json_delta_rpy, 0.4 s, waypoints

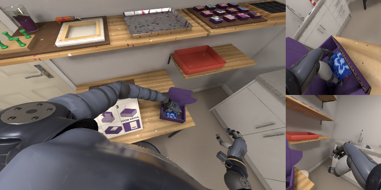R 369 -340 240, 68 18 -71, 67 -55 50, 37, tips 15 21 124, 21 73 126, 4 73 125, -12 74 122, -27 75 110. L 484 -86 30, 5 1 -100, -15 99 0, 94, tips 15 9 124, 24 -100 125, 6 -100 126, -10 -43 56, -22 -41 51. Base. Head 22 58. Camera 114 25 796, 49 20 -85, 37 -93 0

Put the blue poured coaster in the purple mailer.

{"right": {"position": {"x": 0.1, "y": -0.1, "z": -0.2}, "rotation": {"roll": 0.1, "pitch": 0.0, "yaw": -0.2}, "thumb": {"thumb_x": -0.1, "thumb_y": -0.2, "thumb_z": 0.0}, "little": {"little_x": 0.0, "little_y": 0.2, "little_z": 0.0}}, "left": {"position": {"x": 0.1, "y": -0.1, "z": -4.1}, "rotation": {"roll": 0.1, "pitch": -0.3, "yaw": 0.4}, "grip": 0.83, "thumb": {"thumb_x": 0.5, "thumb_y": -7.8, "thumb_z": 1.9}, "index": {"index_x": -0.5, "index_y": 5.7, "index_z": 1.5}, "middle": {"middle_x": 0.0, "middle_y": 2.2, "middle_z": -0.1}, "ring": {"ring_x": -0.1, "ring_y": -0.3, "ring_z": -0.3}, "little": {"little_x": 0.8, "little_y": 0.9, "little_z": 0.9}}}
